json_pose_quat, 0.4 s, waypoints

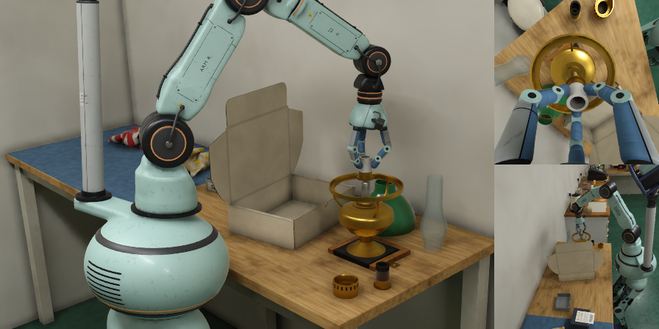R 367 -296 1032, -8 1 -100, -31 95 4, 25, tips 0 -20 146, 18 10 146, -18 10 146. Base. Camera -1085 -1191 1592, 71 63 -31, 65 -76 -5
{"arm": {"position": [0.367, -0.296, 1.032], "rotation": [0.039, 0.157, -0.987, -0.014], "gripper": 0.025, "thumb": [0.000, -0.020, 0.146], "index": [0.018, 0.010, 0.146], "middle": [-0.018, 0.010, 0.146]}, "base": [0.000, 0.000, 0.000]}

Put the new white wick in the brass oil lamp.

{"arm": {"position": [0.366, -0.296, 1.027], "rotation": [0.038, 0.156, -0.987, -0.013], "gripper": 0.010, "thumb": [0.000, -0.012, 0.143], "index": [0.009, 0.005, 0.141], "middle": [-0.008, 0.004, 0.141]}}
